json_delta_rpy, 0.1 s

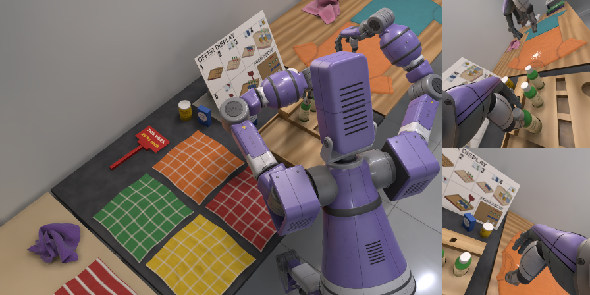R 637 -298 213, 0 0 -100, 96 27 0, 48, tips 15 15 125, 24 78 126, 6 78 125, -10 40 66. L 521 -91 133, 0 0 -100, -93 36 0, 17, tips 15 -28 125, 23 -60 125, 6 -61 126, -10 -43 56. Base. Camera -501 544 1256, 62 -17 -77, -31 -95 -3

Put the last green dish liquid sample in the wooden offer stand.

{"left": {"grip": 0.22, "thumb": {"thumb_x": 0.0, "thumb_y": 2.5, "thumb_z": 0.3}, "index": {"index_x": 0.0, "index_y": -1.4, "index_z": 0.2}, "middle": {"middle_x": 0.0, "middle_y": -1.4, "middle_z": 0.2}}}
